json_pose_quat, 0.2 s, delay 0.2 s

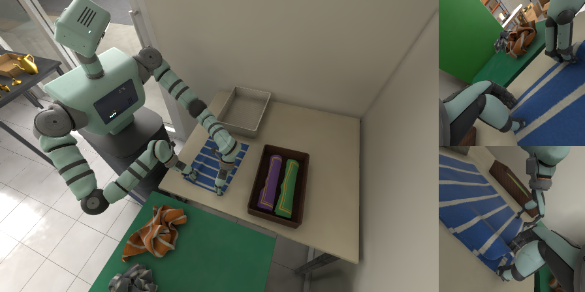R 462 -20 14, 5 0 -100, 99 15 5, 37, tips 12 14 105, 17 64 105, 3 64 105. L 616 10 14, 0 -2 -100, -24 97 -2, 28, tips 12 -18 105, 18 -58 106, 3 -59 106. Base. Camera 881 -292 838, -39 47 -79, 82 56 -7
{"right": {"position": [0.462, -0.020, 0.014], "rotation": [0.016, 0.650, 0.759, 0.016], "gripper": 0.037, "thumb": [0.012, 0.014, 0.105], "index": [0.017, 0.064, 0.105], "middle": [0.003, 0.064, 0.105]}, "left": {"position": [0.616, 0.010, 0.014], "rotation": [0.000, 0.122, -0.992, 0.012], "gripper": 0.028, "thumb": [0.012, -0.018, 0.105], "index": [0.018, -0.058, 0.106], "middle": [0.003, -0.059, 0.106]}, "base": [0.000, 0.000, 0.000]}

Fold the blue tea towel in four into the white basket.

{"right": {"position": [0.465, -0.020, 0.012], "rotation": [0.018, 0.650, 0.759, 0.017], "gripper": 0.025, "thumb": [0.013, 0.019, 0.105], "index": [0.017, 0.056, 0.105], "middle": [0.003, 0.056, 0.105]}, "left": {"position": [0.616, 0.014, 0.012], "rotation": [0.001, 0.122, -0.992, 0.012], "gripper": 0.011, "thumb": [0.012, -0.027, 0.105], "index": [0.018, -0.049, 0.105], "middle": [0.003, -0.050, 0.105]}, "base": [0.000, 0.000, -0.001]}
